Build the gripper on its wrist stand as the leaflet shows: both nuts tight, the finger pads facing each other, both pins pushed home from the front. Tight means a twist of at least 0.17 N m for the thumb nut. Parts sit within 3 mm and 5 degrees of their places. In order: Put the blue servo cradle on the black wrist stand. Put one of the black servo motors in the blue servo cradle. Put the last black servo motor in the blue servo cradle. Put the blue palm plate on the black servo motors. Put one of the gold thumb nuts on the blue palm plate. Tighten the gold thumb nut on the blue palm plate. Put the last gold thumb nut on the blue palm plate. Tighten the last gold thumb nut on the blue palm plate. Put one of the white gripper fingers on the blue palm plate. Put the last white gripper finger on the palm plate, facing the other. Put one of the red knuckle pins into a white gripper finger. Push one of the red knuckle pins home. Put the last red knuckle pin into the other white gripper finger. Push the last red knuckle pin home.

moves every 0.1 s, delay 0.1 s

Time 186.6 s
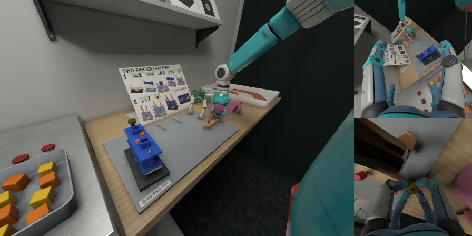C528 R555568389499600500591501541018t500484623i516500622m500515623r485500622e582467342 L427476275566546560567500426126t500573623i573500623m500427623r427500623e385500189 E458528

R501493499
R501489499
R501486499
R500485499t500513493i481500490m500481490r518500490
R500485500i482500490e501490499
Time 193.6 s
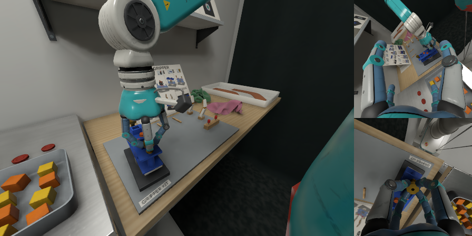C528 R484542304501600500406501466019t500484623i516500623m500515623r484500623e535452340 L427476275566546560567500426126t500573623i573500623m500427623r427500623e385500189 E458528

R500499499500519500500t500513493i481502489m500479488r519502489
R500500499500537500500t500514493i480502489r520502489
R500500499500545500500t500516491i477502486m500476485r523502487
R501500499501546500500t500518490i475502484m500474483r525502485
R501500499501546500500t500519489i473502482m500472481r527502483
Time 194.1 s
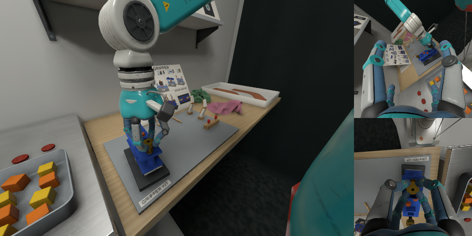C528 R484543304501600500402501521018t500484623i516500622m500515623r484500623e535453340 L427476275566546560567500426126t500573623i573500623m500427623r427500623e385500189 E458528

R500500499500546500500i473502482r527502483
R500500499500547500500i474502483r527502483
R501500499501546500500i474502483r527502483
R500500499501546500500i474502483r527502483
R500499499501546500500i474502483r527502483
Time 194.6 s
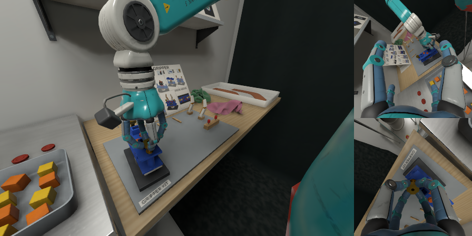C528 R484543304501600500453501588018t500484623i515500622m500515623r484500622e536455341 L427476275566546560567500426126t500573623i573500623m500427623r427500623e385500189 E458528

R501499499501547501500i474502483r527502483
R500500499501546501500i474502483r527502483
R500500499500546500500i474502483r527502483
R500499499500547500500i474502483r527502483
R500500499501546500500i474502483r527502483
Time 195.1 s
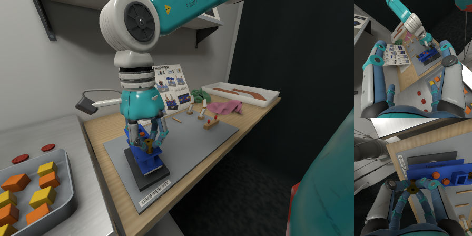C528 R484543304501600499539500592018t500485623i515500622m500515623r484500622e537457341 L427476275566546560567500426126t500573623i573500623m500427623r427500623e384500189 E458528

R500500499501546500500i474502483r527502483
R500499499501546500500i474502483r527502483
R500499499501546500500i474502483r526502483
R500499499501546500500i474502483r526502483
R500499499501546500500t500517490i476502485m500474483r524503485
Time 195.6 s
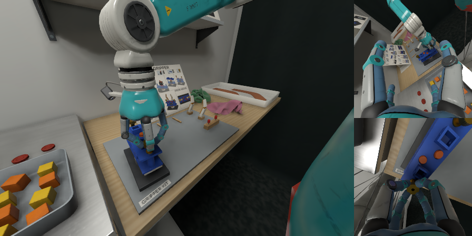C528 R484543304501600500596499530018t500485623i515500622m500515623r485500622e537459342 L427476275566546560567500426126t500573623i573500623m500427623r427500623e385500189 E458528

R500500499501546500500t500518489i474502483m500472481r526502483
R500500499500546500500i474502483r526502483
R500499499500546500500i473503483r526503483
R500499499501546500500i473503483r526503483
R500499499501546500500i474503483r526503483
